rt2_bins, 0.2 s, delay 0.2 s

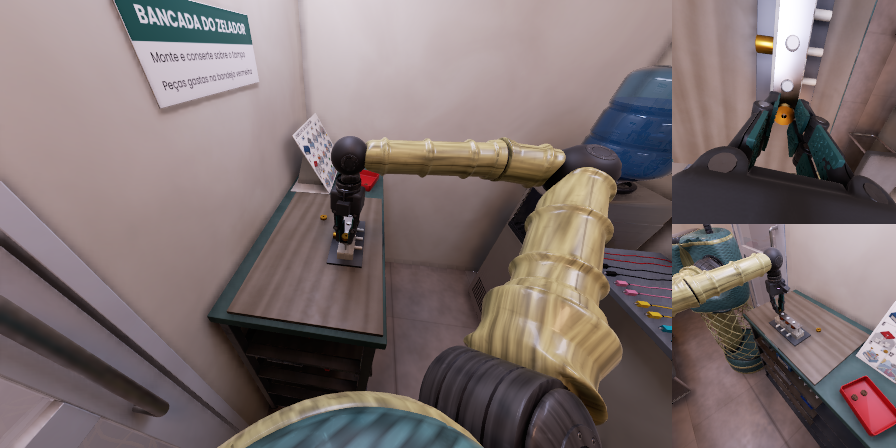R 520 -355 120, 0 1 -100, -80 -60 -1, 22. Head -34 38. Camera 122 -49 544, 65 -44 -62, -56 -83 0

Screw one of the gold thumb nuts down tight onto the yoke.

0 128 128 128 128 129 54 228 128 128
